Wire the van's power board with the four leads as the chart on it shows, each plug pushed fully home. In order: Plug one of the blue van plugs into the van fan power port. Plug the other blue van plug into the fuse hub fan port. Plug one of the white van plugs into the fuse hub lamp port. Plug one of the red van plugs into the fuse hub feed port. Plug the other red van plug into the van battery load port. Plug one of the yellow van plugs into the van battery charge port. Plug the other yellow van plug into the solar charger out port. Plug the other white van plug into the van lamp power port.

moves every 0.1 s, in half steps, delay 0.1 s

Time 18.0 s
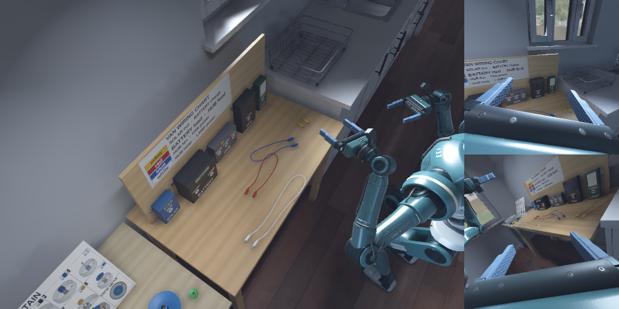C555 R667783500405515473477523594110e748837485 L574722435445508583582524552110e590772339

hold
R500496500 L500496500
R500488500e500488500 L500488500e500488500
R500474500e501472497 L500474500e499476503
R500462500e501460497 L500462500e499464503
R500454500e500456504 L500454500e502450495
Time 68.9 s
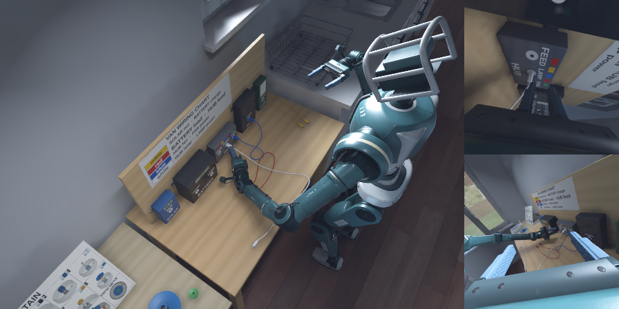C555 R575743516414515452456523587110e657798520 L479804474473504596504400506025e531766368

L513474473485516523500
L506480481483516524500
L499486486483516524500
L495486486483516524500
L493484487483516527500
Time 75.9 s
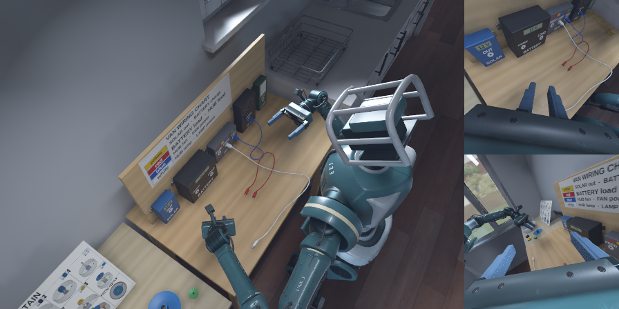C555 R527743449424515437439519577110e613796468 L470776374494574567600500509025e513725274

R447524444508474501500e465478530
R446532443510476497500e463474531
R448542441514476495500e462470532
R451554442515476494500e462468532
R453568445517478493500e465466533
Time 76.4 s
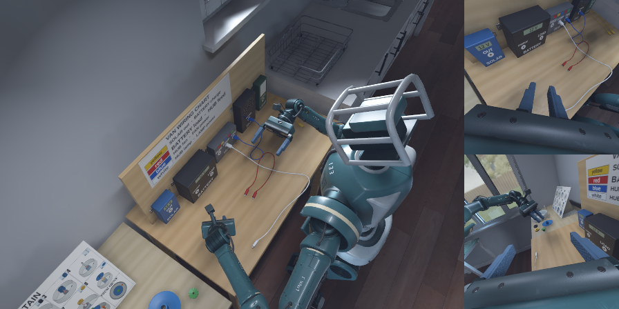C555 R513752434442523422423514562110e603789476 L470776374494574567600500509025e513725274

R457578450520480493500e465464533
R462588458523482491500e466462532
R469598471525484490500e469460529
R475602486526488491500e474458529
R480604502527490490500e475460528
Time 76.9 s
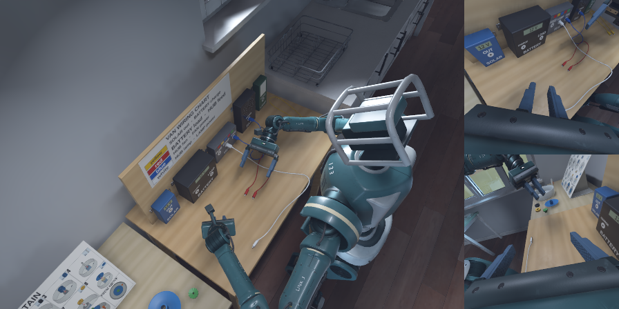C555 R502774422459543420414510550110e594779484 L469776374494574567600500509025e513725274

R484606516527492490500e477460526
R490600527529494492500e482462523
R494590536527496493500e485464521
R497582544527498493500e486466518
R499572547524498495500e489470515
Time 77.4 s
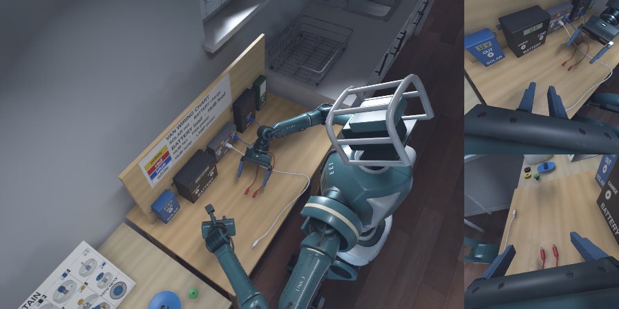C555 R498801428467564431411505546110e588769490 L470776374494574567600500509025e513725274

R501560546521498495500e492474513
R502548543516500496500e493478510
R502534533513500498500e495484506
R502522523509500499500e496488505
R501512512504500499500
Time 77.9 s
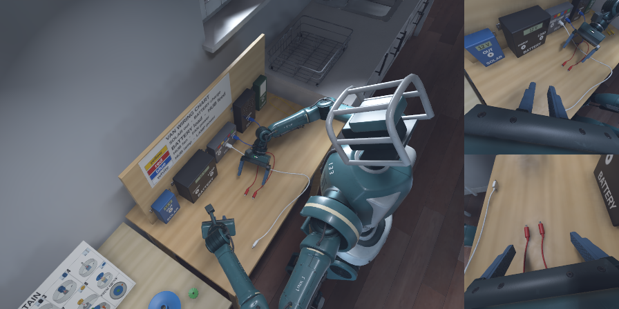C555 R498814439470576442411500546110e586763493 L470776374494574567600500509025e513725274

hold
hold
R496504491502500499484
R491506484502498499468
R489508481
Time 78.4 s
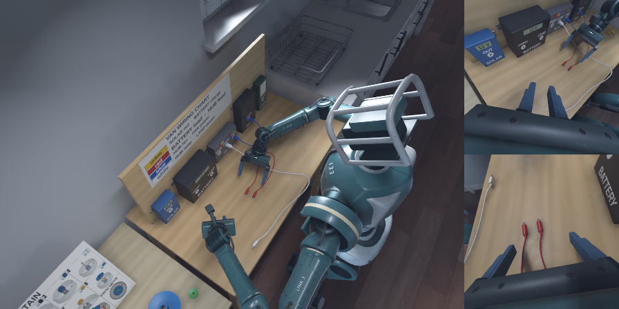C555 R498816438471577443411500546102e585762493 L470776374494574567600500509025e513725274

R489510481500498500464
R490510480
R490508480500500500466
R492508481
R492508481500498500468
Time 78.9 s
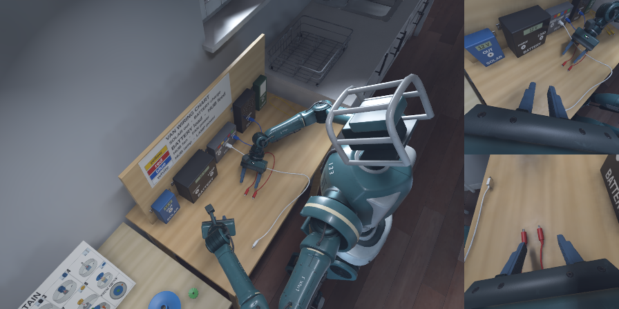C555 R495818433472577443410500545057e581763490 L470776374494574567600500509025e513725274

R490508483
R490510483
R492514486
R496518491
R498520494
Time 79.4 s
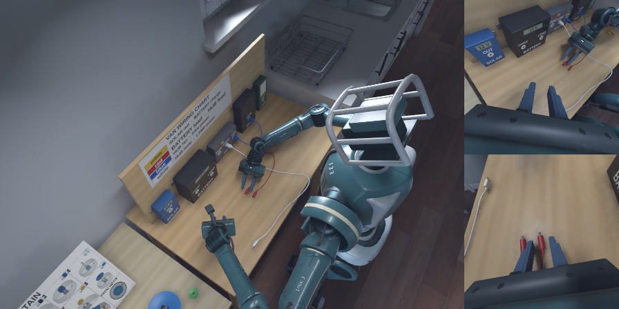C555 R493821429472577442410500544030e578765486 L470776374494574567600500509025e513725274

R498522494
R498518497
R499514498
R499518498
R499522498
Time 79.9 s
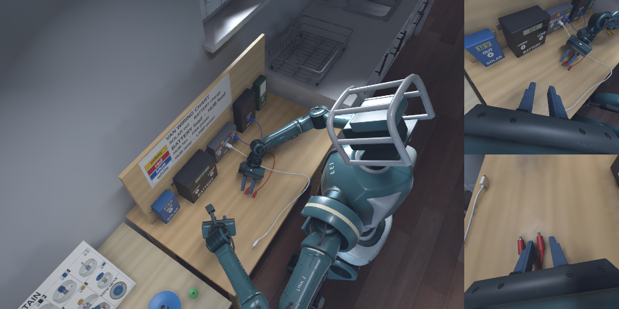C555 R492824428472576442410501544030e577766484 L470775374494574567600500509025e513725274

R499524498503500500500
hold
hold
R500512497
R503504498
R502502496
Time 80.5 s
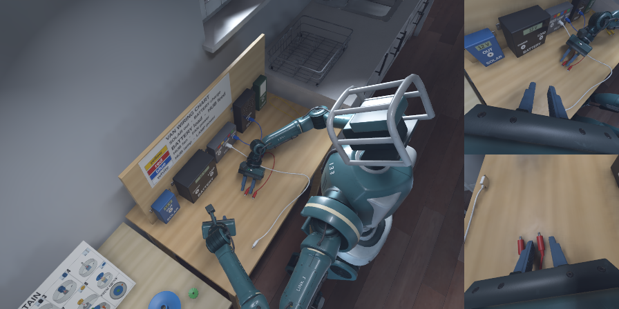C555 R492824428472577442410500544030e577767484 L470776373494574567600500509025e513725274

hold
hold
hold
hold
R502504499500500500471
hold
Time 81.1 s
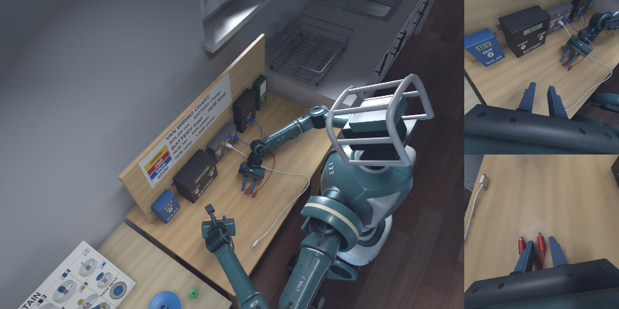C555 R492824428472577443410500544030e577766485 L470776374494574567600500509025e513725274

hold
hold
hold
hold
R495492504502502499500
R491472504502506499500
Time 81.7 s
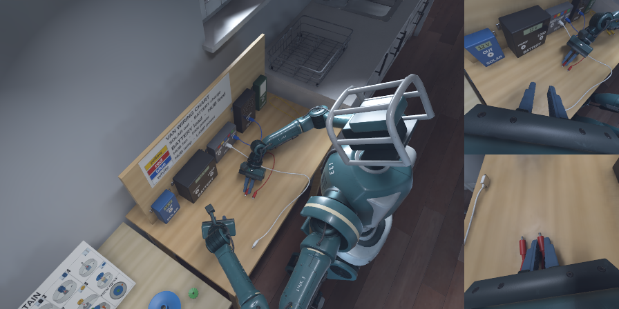C555 R493824428472577443410500544012e577766485 L470776373494574567600500509025e513725274

R483454507501512502500
R475448513500518503500
R467448519498526501500
R462454522500530500500
R460462524500532500500
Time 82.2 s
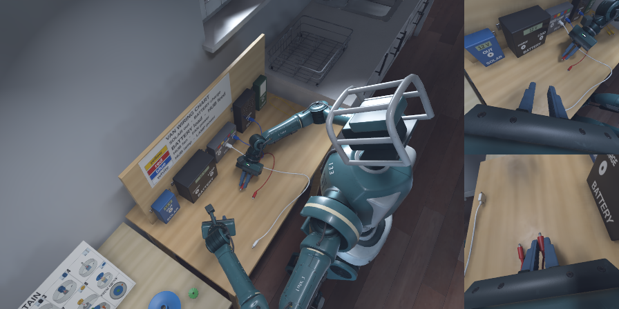C555 R488813431464577447417500556012e576761488 L470776374494574567600500509025e513725274

R461470525500534500500
R464480526501536502500
R466488525501534502500
R469494525500534500500
R471498525500534500500
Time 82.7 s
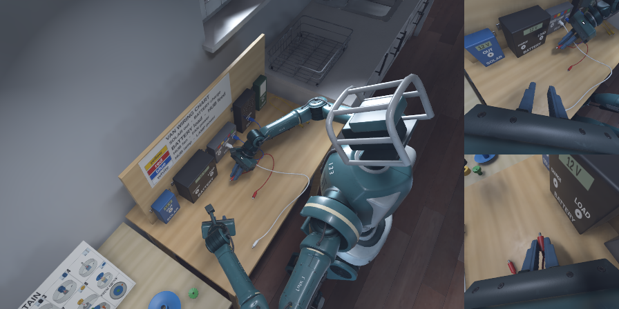C555 R478806437450577461438499579012e574757489 L470776374494574567600500509025e513725274

R477500526501534502500
R480500527501534502500
R483500524501536502500
R488500524500536500500
R492500523500534500500
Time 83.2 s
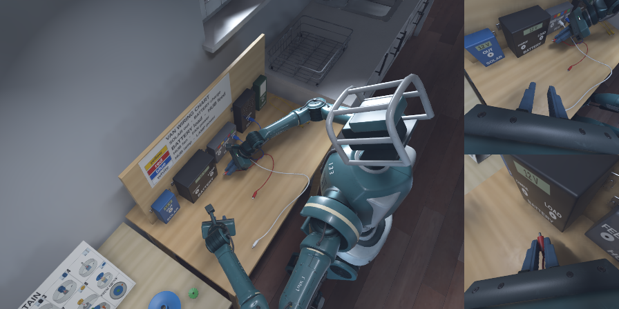C555 R472805444440577480467499594012e573757487 L470776374494574567600500509025e513725274

R496500522500534500500
R499500523501534502500e498504497
R505498524501534502500
R508498524500534500500
R512500523500534500500
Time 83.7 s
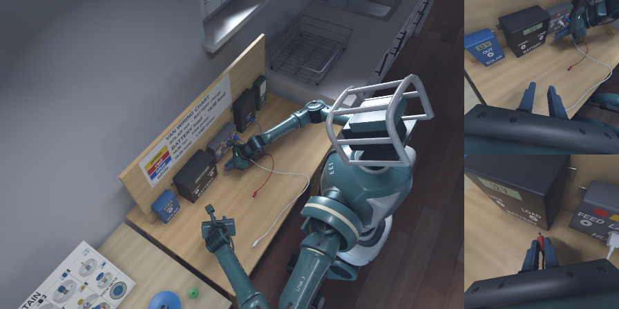C555 R471805451436577500499499600012e572759486 L470776374494574567600500509025e513725274

R514500522500536500500
R518500522500536500500
R520500520501534502500
R522500521501534502500
R522500521500532500500
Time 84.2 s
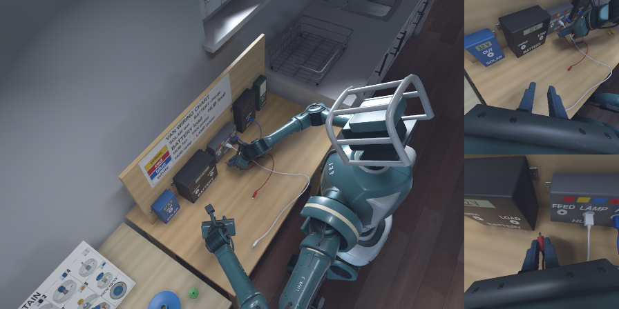C555 R475805457439577520531499595012e573762485 L470776374494574567600500509025e513725274

R518500522500530500500e495496496
R509504523502526499500e487484499
R499508526502520499500e483478500
R485516531499514498500e480474500
R469522532500508500500e480480492
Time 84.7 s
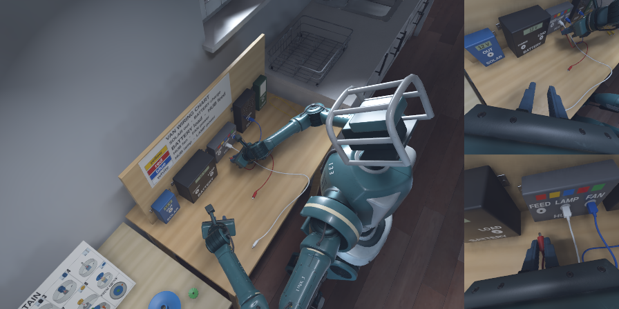C555 R479806463446577536554499584012e571761484 L470776373494574567600500509025e513725274

R470522524
R485512511
hold
hold
hold
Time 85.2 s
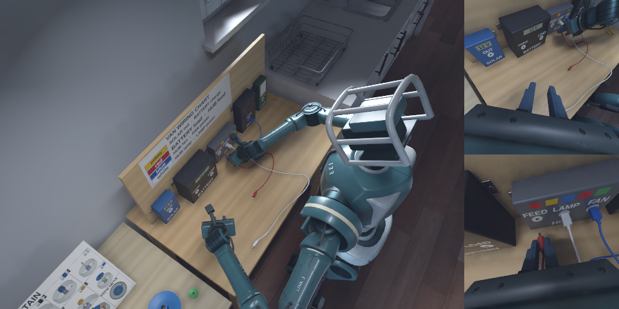C555 R473810468448577538557499582012e568758482 L470776374494574567600500509025e513725274

hold
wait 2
R489502505
R478502514497500500500
R474502519
R476502518
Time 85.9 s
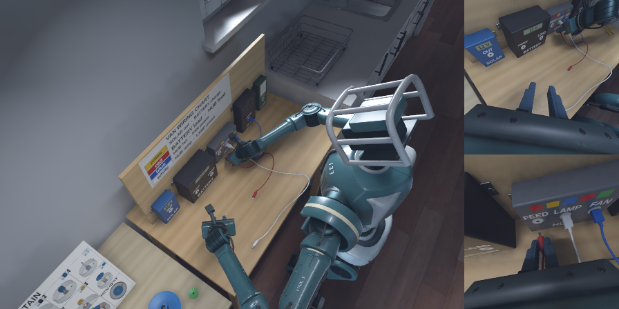C555 R471810469448577537557499582012e567758481 L470776374494574567600500509025e513725274

R482500513
R487498509
R490500507
R490500507
R489500508
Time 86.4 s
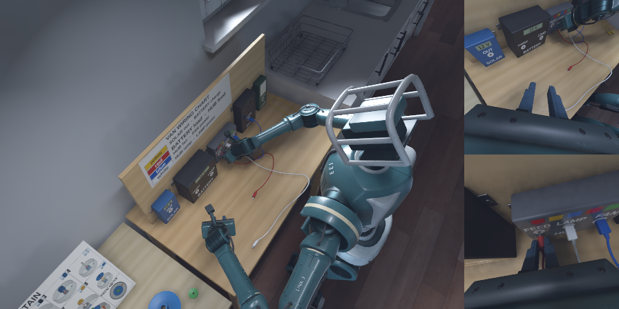C555 R467811472448577536557500582012e565757479 L470776374494574567600500509025e513725274

R485500511
R482500513
R479500515
R482500516
R490500510
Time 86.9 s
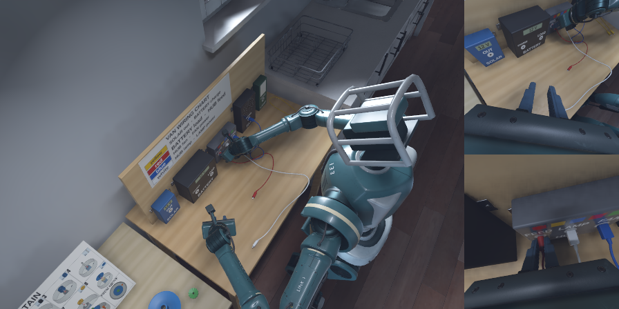C555 R464811474449578536557500582012e563756477 L470775373494574567600500509025e513725274

R496500505
R503500500
hold
hold
hold
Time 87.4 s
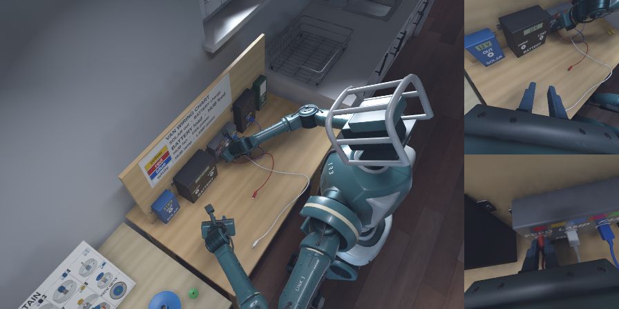C555 R465811474448577536557500582012e564757478 L469776374494574567600500509025e513725274

hold
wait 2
R498500501
R495500504500500500516
hold
R495500504
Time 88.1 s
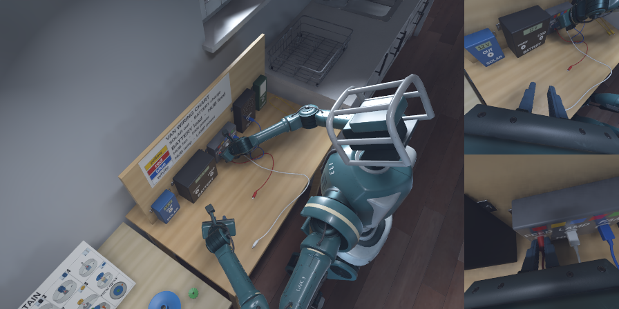C555 R464811474448577536557500582017e563757478 L470775373494574567600500509025e513725274

hold
hold
hold
hold
R515478489
R529458479
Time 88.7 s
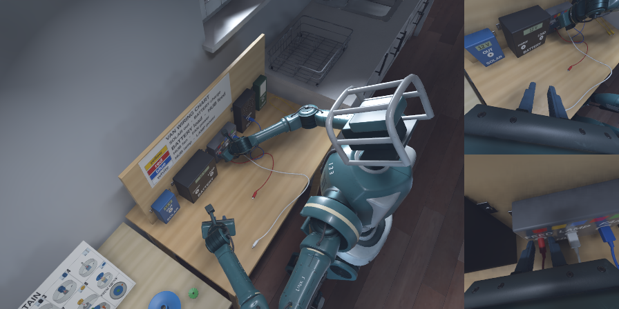C555 R464811474448577536557500582028e563757478 L470776374494574567600500509025e513725274

R536454472500494500500
R537466466500488500504
R534478461500482500500
R528488460499474498500
R517500466499468498500
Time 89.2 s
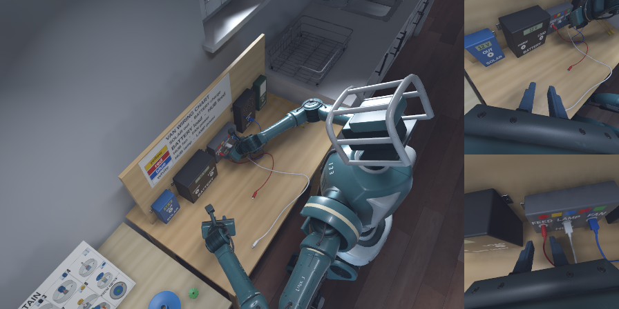C555 R473801466444577532550500587032e569755485 L470776374494574567600500509025e513725274

R509508471498464501500
R501512474498464501500
R496510478499464498500
R494510482499462498500
R495510486500462500500
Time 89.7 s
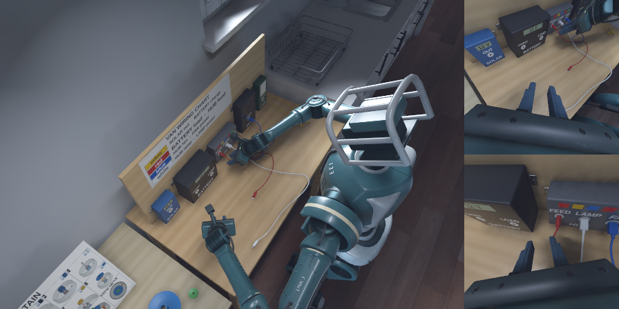C555 R475802458437577513520500598032e574754490 L470776374494574567600500509025e513725274

R496510488500462500500e507484513
R498510487500462500500
R504508485498462501500
R512506482498462501500
R520504480500464500500
